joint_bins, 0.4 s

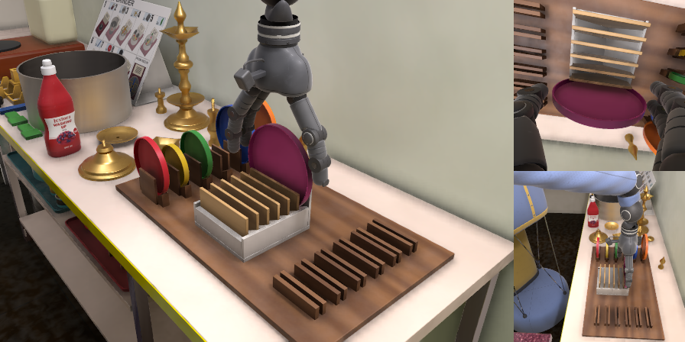R joints 112 16 -117 103 -66 16 50, 738 19 129, 1 0 -100, -57 82 0, 150, tips 0 -88 177, 15 84 179, -15 86 178. Torso joints 557. Camera 580 -655 471, 16 87 -47, 98 -18 0

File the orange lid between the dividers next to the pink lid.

140 120 136 123 121 144 132 252 128 128 128 128 129 128 128 128 128 128
